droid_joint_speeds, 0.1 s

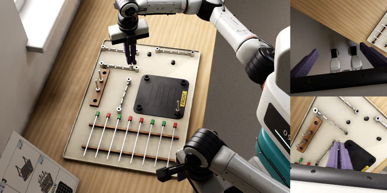R joints 121 94 -103 89 -93 107 -85, 339 -599 112, 1 -1 -100, -98 18 -2, 6. L joints 128 11 -100 76 -53 97 -117, 441 24 263, 0 0 -100, 0 -100 0, 128. Torso joints 260. Camera 704 362 1260, -24 -55 -80, -90 44 -4

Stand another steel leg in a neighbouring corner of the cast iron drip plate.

[0.10, 0.69, 0.27, 1.22, 0.03, 0.44, 1.95, 1.00, 0.00, 0.01, 0.00, 0.02, 0.00, -0.01, 0.01, 0.00, 0.005]
